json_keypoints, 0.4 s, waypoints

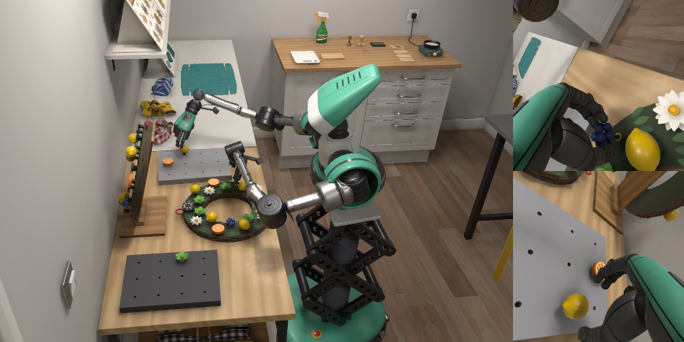R 632 -448 100, 25 -12 -96, 42 91 0, 62, tips 15 8 124, 23 86 126, 7 85 126, -10 40 66, -21 39 59. L 407 -178 78, 17 -8 -98, 41 91 0, 30, tips 15 -22 125, 24 -67 126, 7 -68 126, -10 -43 56, -22 -42 51. Base. Camera 583 1560 1271, -12 -82 -56, -99 13 2
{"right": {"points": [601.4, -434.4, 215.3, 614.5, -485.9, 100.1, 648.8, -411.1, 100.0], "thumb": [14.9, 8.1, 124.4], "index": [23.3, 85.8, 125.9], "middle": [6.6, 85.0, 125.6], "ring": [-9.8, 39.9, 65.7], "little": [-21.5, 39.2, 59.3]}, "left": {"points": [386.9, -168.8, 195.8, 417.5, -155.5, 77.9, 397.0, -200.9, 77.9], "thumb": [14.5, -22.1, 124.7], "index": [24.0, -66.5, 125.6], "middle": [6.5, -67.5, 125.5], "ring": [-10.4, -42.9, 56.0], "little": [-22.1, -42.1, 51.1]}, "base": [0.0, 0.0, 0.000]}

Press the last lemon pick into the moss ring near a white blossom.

{"right": {"points": [601.2, -434.5, 215.4, 614.2, -486.2, 100.2, 648.8, -411.0, 100.1], "thumb": [15.0, 7.6, 124.3], "index": [23.3, 86.0, 125.9], "middle": [6.7, 85.2, 125.6], "ring": [-9.9, 40.6, 65.3], "little": [-21.2, 39.2, 59.5]}, "left": {"points": [388.9, -172.4, 188.1, 415.9, -165.9, 70.1, 401.8, -197.3, 70.1], "thumb": [15.5, -31.5, 123.3], "index": [23.4, -61.8, 124.6], "middle": [6.4, -63.3, 124.3], "ring": [-10.1, -42.7, 56.2], "little": [-21.5, -41.6, 51.2]}}
